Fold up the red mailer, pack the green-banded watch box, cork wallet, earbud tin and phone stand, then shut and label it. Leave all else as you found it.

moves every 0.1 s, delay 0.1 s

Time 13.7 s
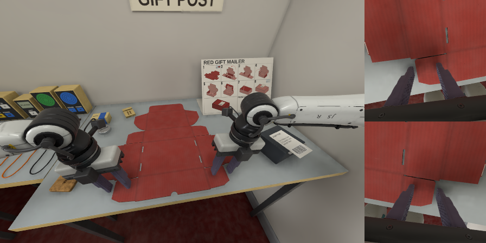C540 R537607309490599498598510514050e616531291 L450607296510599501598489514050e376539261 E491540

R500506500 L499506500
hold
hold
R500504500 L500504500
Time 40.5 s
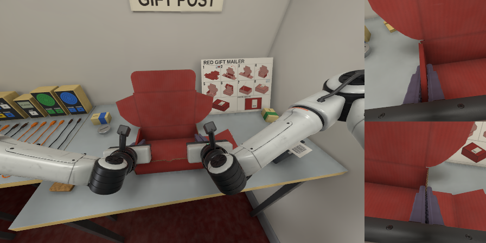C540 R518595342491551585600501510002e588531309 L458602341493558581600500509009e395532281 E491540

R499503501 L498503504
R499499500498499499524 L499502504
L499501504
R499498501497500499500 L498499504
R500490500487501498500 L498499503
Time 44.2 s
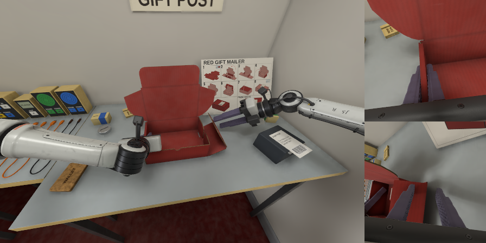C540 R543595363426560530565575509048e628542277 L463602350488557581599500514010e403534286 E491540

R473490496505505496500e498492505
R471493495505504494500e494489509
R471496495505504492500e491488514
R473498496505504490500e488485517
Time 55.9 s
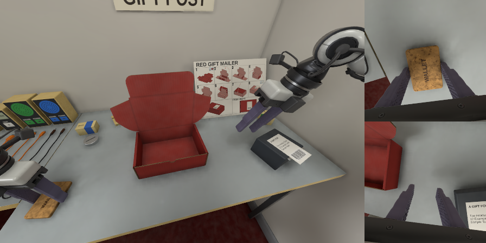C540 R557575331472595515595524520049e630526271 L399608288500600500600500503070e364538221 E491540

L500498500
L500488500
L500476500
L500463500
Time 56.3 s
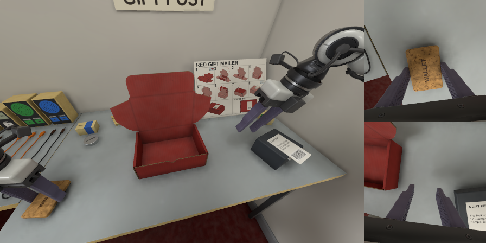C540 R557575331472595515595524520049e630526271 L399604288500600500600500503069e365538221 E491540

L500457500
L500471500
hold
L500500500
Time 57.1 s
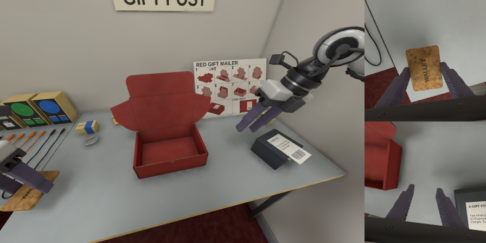C540 R557575331472595515595524520049e630526271 L401590289500600500600500504069e365535223 E491540

Re500497499 L549488526500497500500
L550489526500497500500
L550491526500497499500
L551492527501497499500
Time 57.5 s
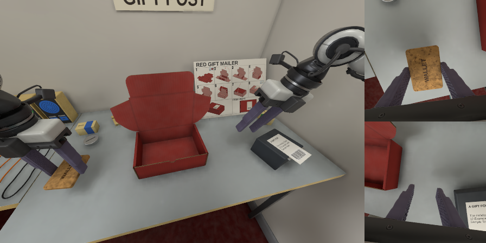C540 R557575331472595515595524520049e630525271 L422585300499600499600501508069e370527244 E491540

L550492527501497499500
L550493527500496499500
L550495527501496500500e536488541
L550496527501497500500e540488538
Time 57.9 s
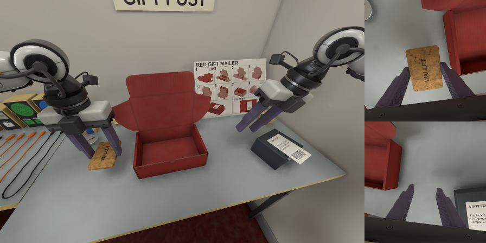C540 R557575331473595515595524520049e630525271 L445582312500600499599500514069e383521266 E491540

L550497527501497499500e541491534
L550499526501497499500
L546505524501497499500
L539513521501498500500
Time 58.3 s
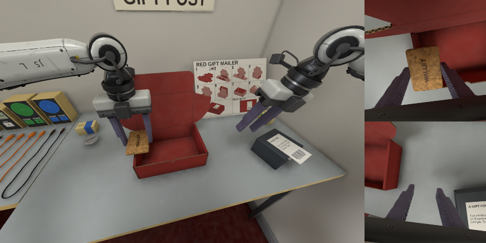C540 R557574331473595515595524520049e630525271 L467581324500600499598500519069e402517282 E491540

L523527513501499500500
L508540505
L500545501
R500500500 L499542501
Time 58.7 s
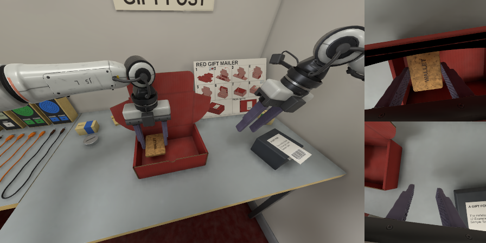C540 R557575331473595515595524520049e630525270 L476595328500600500598500520069e412522289 E491540

L499531500
L499519499500500500510
L499509500500500500508
hold
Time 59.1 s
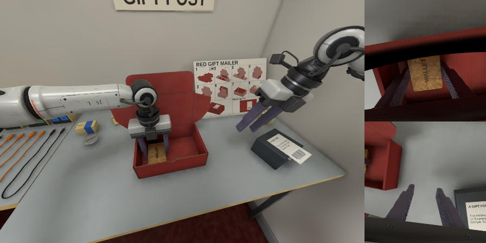C540 R557575331472595515595524520049e630525270 L476607328500600500598500520069e412529290 E491540

hold
hold
hold
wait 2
R511501511495518501504 L500491500
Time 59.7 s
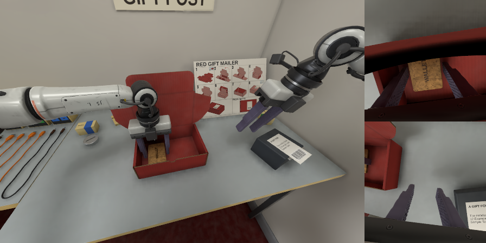C540 R557575331472595515595524520049e630525270 L476607328500600500598500520077e412530290 E491540

R523502522491536503507 L500481500e500487498
R527502525490542503500 L500472500
R526502524490543503511 L500466500
R525503525491543503500e496495505 L500463500
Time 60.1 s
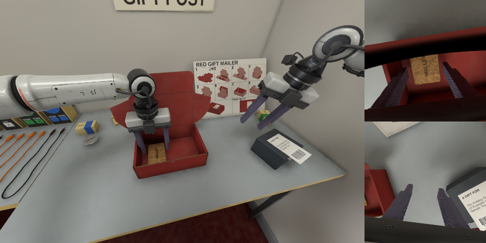C540 R565575338476596516593527476056e629525271 L476599328500600500598500520077e412525289 E491540

R526504525492543503503e496494505 L499462499500500500496
R526504525493543503500e496497506 L493466496501500499500
R526506524493543503504e495497507 L485471493502499498494
R526505524494544504500e495497507 L475481488503499497495
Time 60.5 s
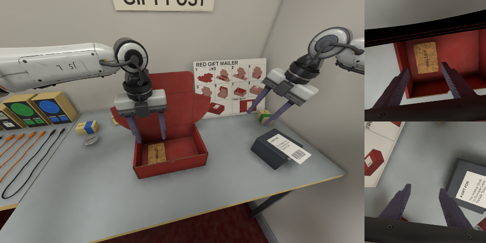C540 R578577350483597517548523416067e627523274 L473582327501600502598499520071e410518287 E491540

R525504525495544504503e494496508 L470488484504500497494
R525506524495543504500e493497509 L468492482505500497493
R526507525496543504500e492497510 L467493483505499496500
R526508525497544504500 L467494483504499496494
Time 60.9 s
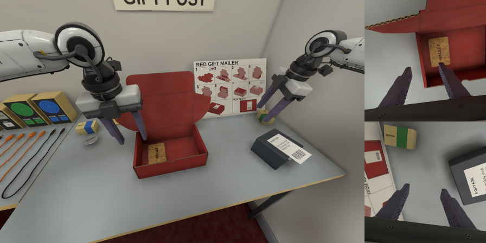C540 R590580361488598518483516403070e624522279 L460576320506599509597492521061e395516276 E491540

R525508525497544504500 L467496483504500497500
R526508525498543504500 L466497483504500497495
R526509524499543504503 L466498482504499496500
R526509524499544504500 L467499482504499496500
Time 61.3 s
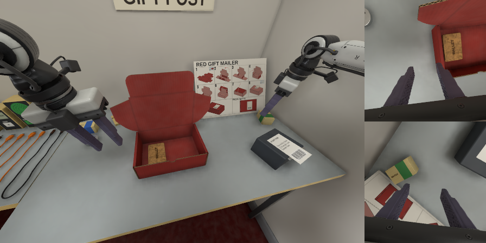C540 R601583372494598519425508434070e619521285 L445574313512598517597484521050e379520260 E491540

R526509525500544504500 L467500483504500497500
R525510526501543504500 L467502483504500497500
R524510523501540504500 L469503483504499497500
R515506514501525502500 L481501490503499498500
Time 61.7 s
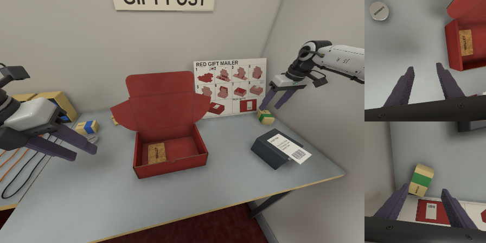C540 R613588383500598520400501495073e612523293 L430574305518595524595477520050e368528240 E491540

L494500497
R501500501501501500500
hold
R499501500
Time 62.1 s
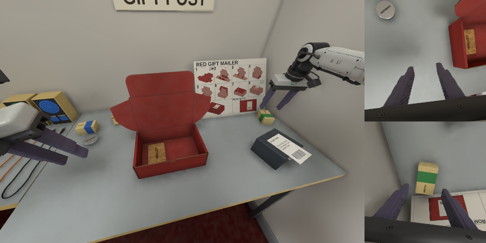C540 R616589385502598520401500510073e608525297 L427574303519595526595476520050e366531232 E491540

R499512500e501501500
R500524500
R500528500
R500528499
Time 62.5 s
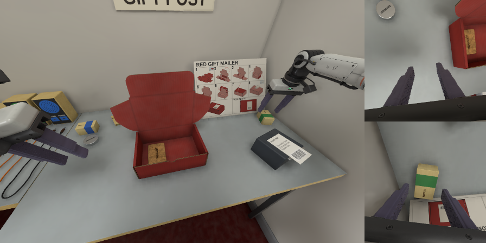C540 R615594385502598521400500510073e609526296 L427574303519595526595476520050e366531232 E491540

R500522499
R500515500
R500507500
hold
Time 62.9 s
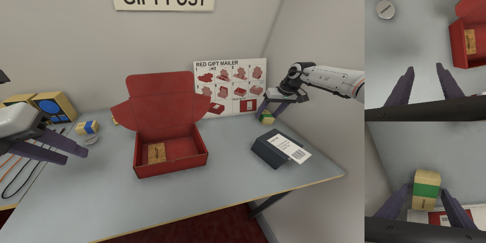C540 R615604385502598521400500510073e610530297 L427574303519595526595476520050e366531232 E491540

R500500500
R500500500500500500494
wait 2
R500500500
R500500500500500500494
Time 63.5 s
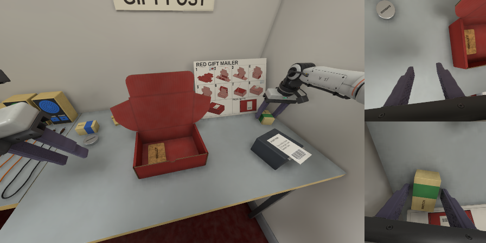C540 R615605385502598521400500510067e610530297 L427574303519595526595476520050e366531232 E491540

hold
R500500500500500500494
hold
R500500500500500500494
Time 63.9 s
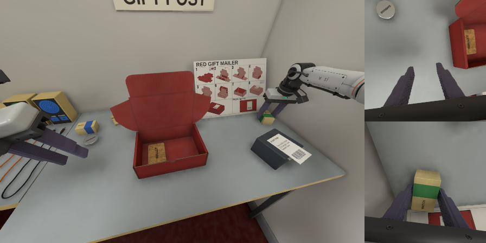C540 R615605385502598521400500510056e610530297 L427574303519595526595476520050e366531232 E491540

hold
R500500500500500500494
hold
R500498500
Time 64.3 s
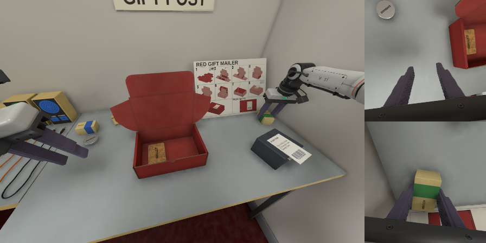C540 R615605385502598521400500510048e610530297 L427574303519595526595476520050e366531232 E491540

R500489500
R500476500500500500494
R500462500
R499455500
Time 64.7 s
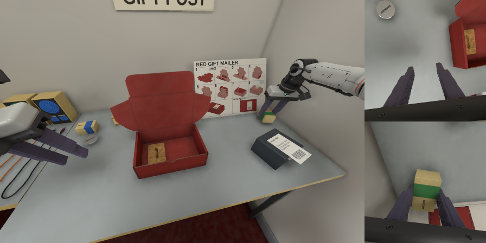C540 R615600385502598521400500510048e610528296 L427574303519595526595476520050e366531232 E491540

R499470500
R500491500
hold
hold
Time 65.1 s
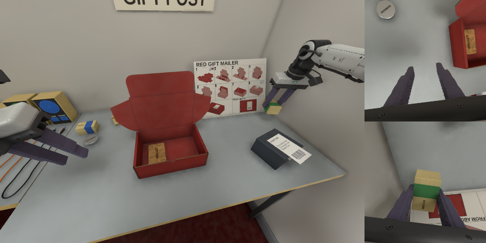C540 R615587385502598521400500510048e608523296 L427574303519595526595476520050e366531232 E491540

R479495489500490500500
R458492478500480500500
R451490472500476500500e519488478
R450491470500476501500
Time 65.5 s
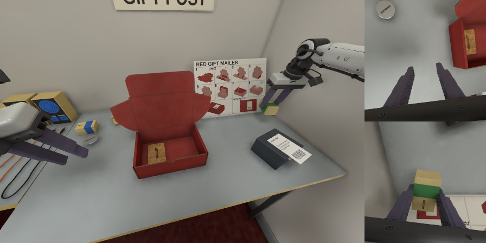C540 R609586382500598521400500499048e613521291 L427574303519595525595476520050e366531232 E491540

R449492469499476501500
R450493469499476500500
R450494469499475500500
R449493469499475501500
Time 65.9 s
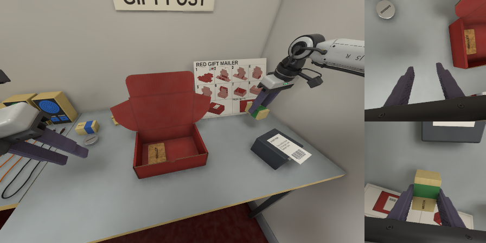C540 R587582369493598520407501463048e618519285 L427574303519595526595476520050e366531232 E491540

R450494468499476501500
R450495468499476501500e496494502
R450495469499476501500e492491505
R449495470499476500500
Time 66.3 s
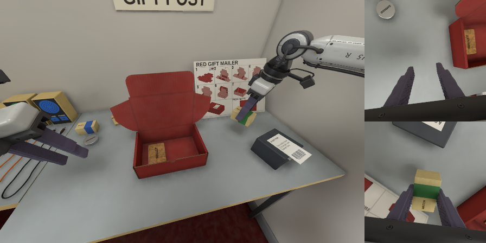C540 R562579354486598515430501429048e618517284 L427574303519595526595476520050e366531232 E491540

R449496470500476500500
R450498470500476501500
R449498471499475501500
R448498473499475500500e473490518
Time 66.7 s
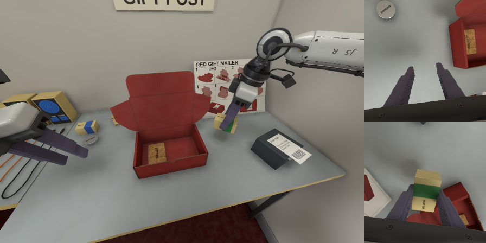C540 R539578340481598509461501408048e612514289 L427574303519595526595476520050e366531232 E491540

R447499475500475500500e469490519
R447500476500475501500e466493519
R449505478499476501500
R454512482499479501500
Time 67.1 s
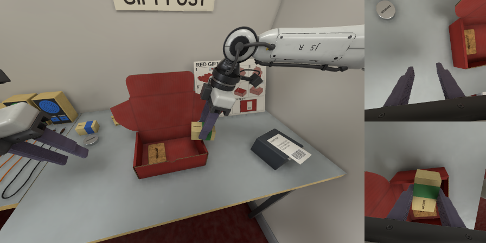C540 R516577329480598501499501400048e598510298 L427574303519595526595476520050e366531232 E491540

R470525490500486501500
R488538497
R498544500
R501544500e499516506
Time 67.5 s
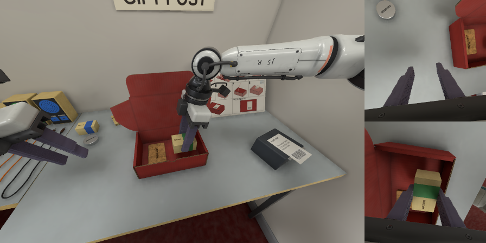C540 R502588324480598495521500402048e587514305 L427574303519595526595476520050e366531232 E491540

R501533500500500500500
R500521500500500500510
R500510500500500500508
hold
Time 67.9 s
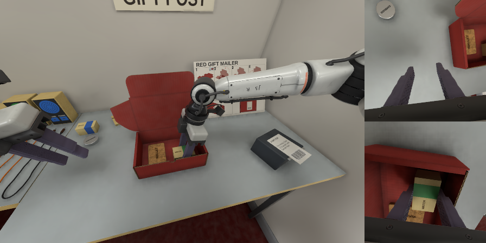C540 R502602324480598495521500402048e586520307 L427575303519595526595476520050e366531232 E491540

hold
R501500500
hold
hold
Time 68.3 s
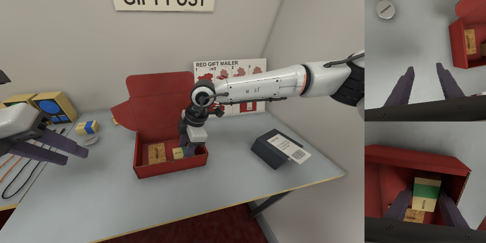C540 R502604324480598495521500402056e586521308 L427575303519595526595476520050e366531232 E491540

hold
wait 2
R500485500 L495504524500497502506e505493518
R500467500 L489508549500494504511e510490536
R500454501 L487509557500493505500e513491541
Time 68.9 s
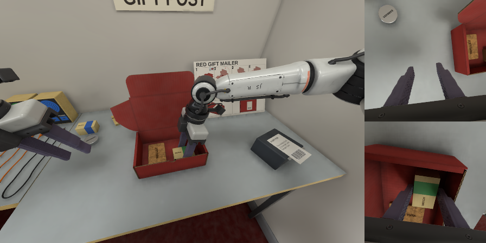C540 R502599324480598496521500402056e587520307 L426576311516595526595478523050e367529235 E491540

R504449501501497500500 L486509556500493505513
R519457502506485501500 L484509555501493505500
R536471505510472502496 L484511556501493505505
R546483507512464502500e543505479 L485511556502493505500
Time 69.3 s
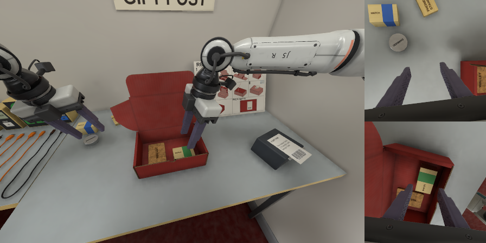C540 R506581324479598498531504405056e592512303 L420579332508596526593484532066e374526253 E491540

R550489507513461501495 L485512556502493505506
R550493506514461500500 L485513555502493506500
R550495507515461499500 L487514556503492506500
R551497507515461498500 L489516556503491506500
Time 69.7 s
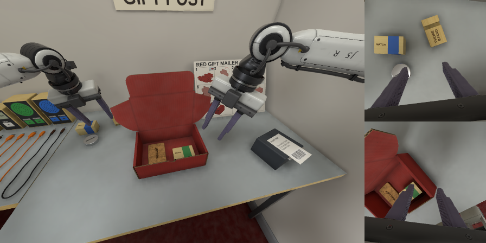C540 R530575327476597506581524446051e611517292 L413585360496596527590491543077e385527270 E491540

R550499507515461498500 L492519554503490507500
R549501506515461497500e529517466 L500523551505489508500
R546502506514464496500e524513467 L507525544505488509500
R529501504509477497500e513510481 L507517527504492507500
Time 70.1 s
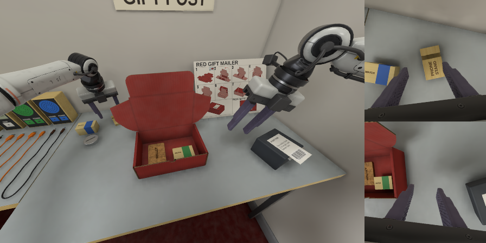C540 R552574330473595514596527506051e626526277 L411595382482594529583498556077e405531287 E491540

R510501502e504503494
R500500500501499499500 L499501502
hold
L501502501
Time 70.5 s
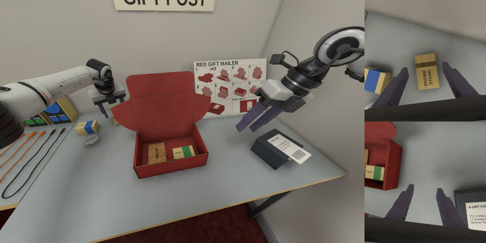C540 R557575331472595516595524521051e630528271 L413597387476592531580500560077e415534292 E491540

L500511501
L500521500
L500522500
L500515501
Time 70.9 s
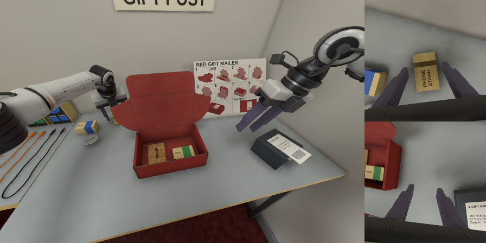C540 R557575331472595516595524520051e630528271 L413604387476592531580500560077e415536292 E491540

L500508500
hold
hold
L500500500500501500494
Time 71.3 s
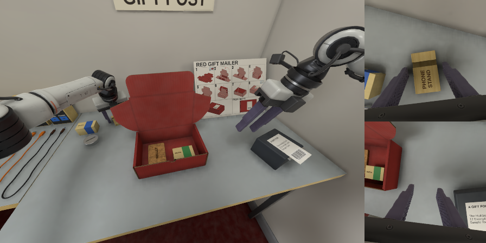C540 R557575331472595516595524520051e630528271 L413607387476592531580500560077e415538292 E491540

hold
hold
hold
L500500500500500500494
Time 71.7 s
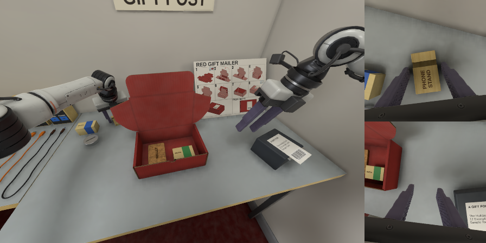C540 R557575331472595516595524520051e630528271 L413607387477592531580500560071e415538292 E491540

hold
L500500500500500500494
hold
L500500500500500500494
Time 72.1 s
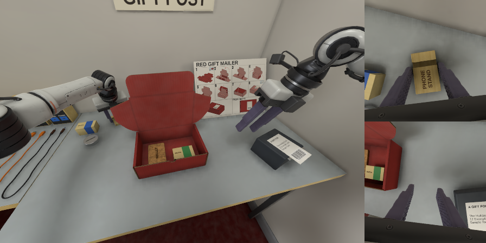C540 R557575331472595516595524520051e630528271 L413607387477592531580500560059e415538292 E491540

hold
L500500500500500500494
hold
L500498500
L500489500
L500477500
